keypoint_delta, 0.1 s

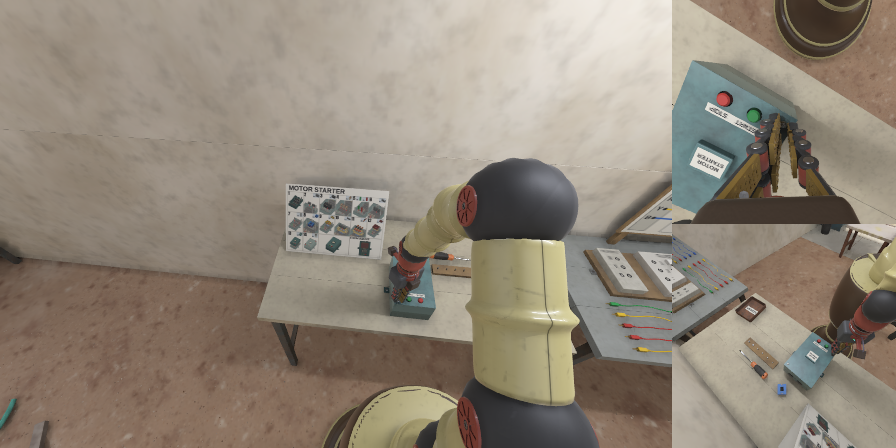R 212 846 423, 0 100 0, -89 0 -45, 8. Base. Camera 968, 0 75 67, 100 0 0

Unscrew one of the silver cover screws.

R499500499493501498509501502
